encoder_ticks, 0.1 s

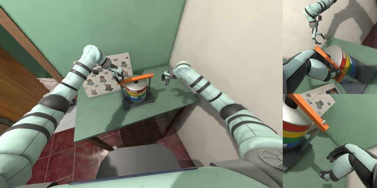R joints 40 43 -30 94 65 -82 50, 563 -224 186, 0 2 -100, 98 21 0, 35, tips 12 16 104, 18 64 105, 4 64 105. L joints 60 26 -28 67 111 -104 -21, 553 88 243, 0 0 -100, -4 100 0, 1, tips 24 -31 103, 13 -51 105, 6 -38 53. Torso joints 329. Base. Head -5 49. Camera 96 -7 672, 61 -6 -79, -9 -100 0
2506,2542,1703,3117,2786,1114,2614,35,12,16,104,18,64,105,4,64,105,2730,2349,1731,2808,3313,865,1813,1,24,-31,103,13,-51,105,6,-38,53,329,0,0,2048,1986,2611

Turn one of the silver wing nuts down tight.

2506,2542,1703,3118,2786,1114,2614,35,12,15,104,18,63,105,4,64,105,2728,2351,1730,2814,3313,865,1818,2,27,-29,103,13,-52,105,6,-37,54,329,0,0,2048,1986,2611
